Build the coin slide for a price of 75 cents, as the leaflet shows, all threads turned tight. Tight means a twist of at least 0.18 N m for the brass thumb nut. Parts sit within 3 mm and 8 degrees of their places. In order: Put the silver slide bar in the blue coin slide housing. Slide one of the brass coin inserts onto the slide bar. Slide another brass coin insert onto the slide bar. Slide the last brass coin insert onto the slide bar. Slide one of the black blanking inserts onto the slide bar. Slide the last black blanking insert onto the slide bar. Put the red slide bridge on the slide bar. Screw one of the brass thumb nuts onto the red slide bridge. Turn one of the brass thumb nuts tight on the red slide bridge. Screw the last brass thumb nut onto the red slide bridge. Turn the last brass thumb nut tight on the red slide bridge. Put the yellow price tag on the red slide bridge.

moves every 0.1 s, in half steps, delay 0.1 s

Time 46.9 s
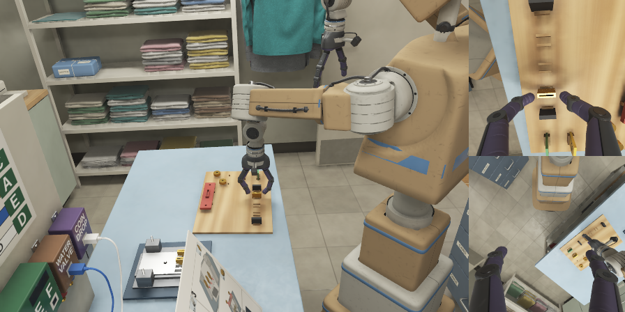C530 R570597536500600500425500433126t500426646i500574647e623526549 L508686511500600500400500507041t500529646i500472646e505587466

L501500498500498500500
hold
hold
Lt500495500i500505500
hold
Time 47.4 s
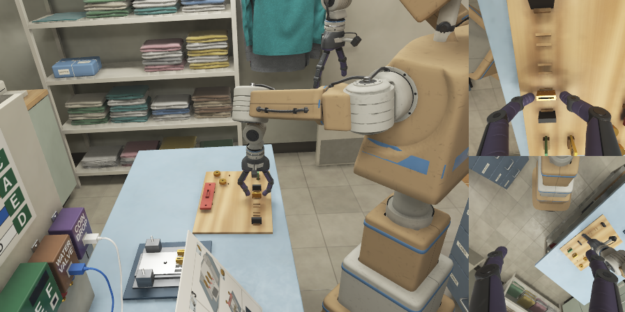C530 R570597536500600500425500433126t500426646i500574647e623526549 L508687511500600500400500506041t500529646i500472646e506588466

Lt500494500
Lt500494500i500505500
Lt500494500i500505500
Lt500499500i500501500
Lt500495498i500508498
Lt500490496i500516494
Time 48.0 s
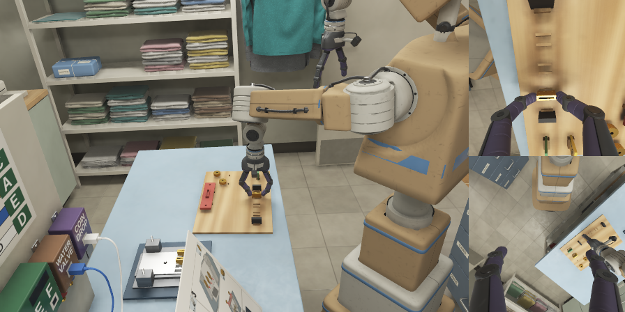C530 R570597536500600500425500433126t500426646i500574647e623526549 L508687511500600500400500506029t500522647i500477647e506588466

L503494499t500486494i500520492
L502474497t500487495
L500452493t500486495i500520493
L486436474
L472432452
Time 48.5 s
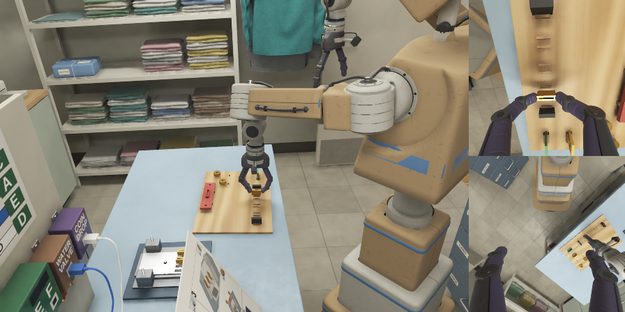C530 R570597536500600500425500433126t500426646i500574647e623526549 L508682510500600500400500506027t500521646i500478646e504585464

L457446431500498500500
L447468414e459470425
L444488407498498499500
L444494407498498499500
L442496406
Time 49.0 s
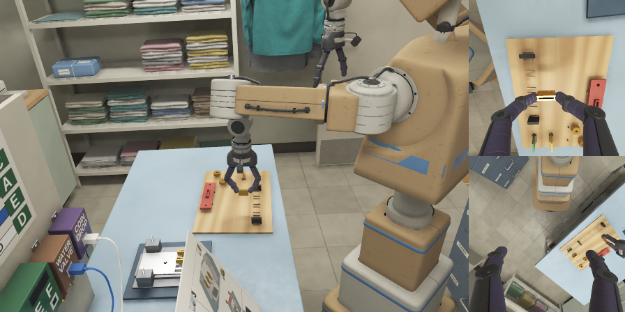C530 R570597536500600500425500433126t500426646i500574647e623526549 L495672492499600501400499505027t500521646i500478646e493576445

L441496408500498500500
L443496409
L445496410497498501500
L444496407
L444496407499498502500
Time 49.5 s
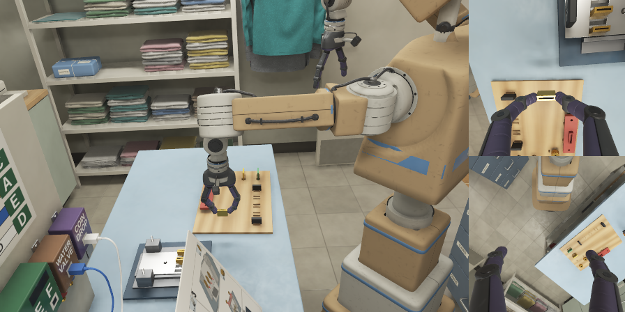C530 R570597536500600500425500433126t500426646i500574647e623526549 L479672467500600500400500503027t500521646i500478646e489575421

L443496409
L443496412500498500500
L443498409500496500500e508496460
L445502410
L447514417
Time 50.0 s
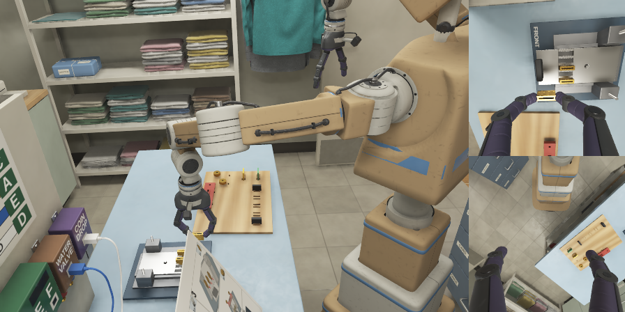C530 R570597536500600500425500433126t500426646i500574647e623526549 L463672442501600500400501501027t500521646i500478646e491575405

L459526432499498502500
L477532458
L494530484
L503516499
hold
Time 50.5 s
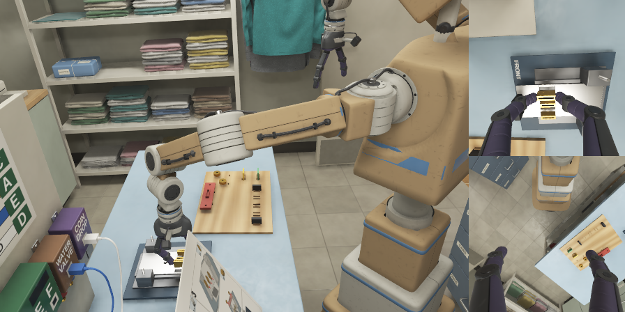C530 R570597536500600500425500433126t500426646i500574647e623526549 L453679427500600500400500500027t500521646i500478646e491578403

hold
hold
L503496499
hold
hold
L503502499
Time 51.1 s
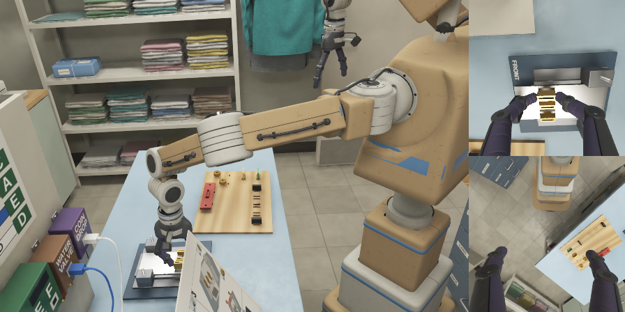C530 R570597536500600500425500433126t500426646i500574647e623526549 L453680427500600500400500500027t500521646i500478646e491579403

L502508501500502500500
L502510501
L503508499
L504506501
L506506499
